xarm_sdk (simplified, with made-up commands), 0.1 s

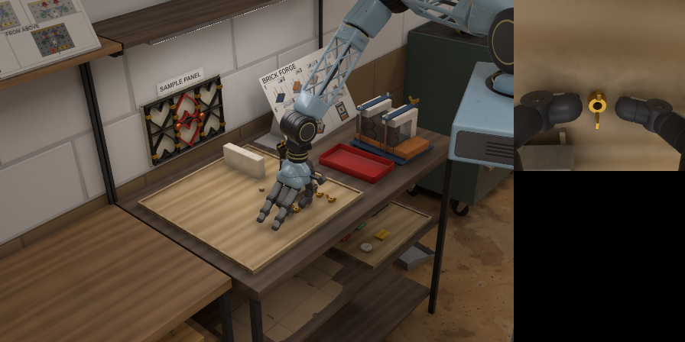R 630 -87 17, 3 6 -100, 34 94 7, 28, tips 0 -27 158, 30 124 158, 0 24 160, -30 124 158. Base. Camera 59 1307 1052, 38 -77 -51, -91 -42 -5
arm.set_servo_cartesian([630.0, -87.3, 16.6, 176.2, 0.2, 160.1])
arm.set_gripper_position(158)
arm.move_thumb(0.0, -27.4, 157.6)
arm.move_index(30.3, 124.0, 157.6)
arm.move_middle(0.0, 24.3, 159.9)
arm.move_ring(-30.3, 123.6, 158.1)
base.move(0.0, 0.0, 0.0)

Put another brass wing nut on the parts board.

arm.set_servo_cartesian([630.1, -87.4, 42.5, 176.3, 0.2, 160.1])
arm.move_thumb(0.0, -27.4, 157.8)
arm.move_index(30.3, 125.0, 156.6)
arm.move_middle(0.0, 23.8, 159.8)
arm.move_ring(-30.3, 124.1, 157.6)
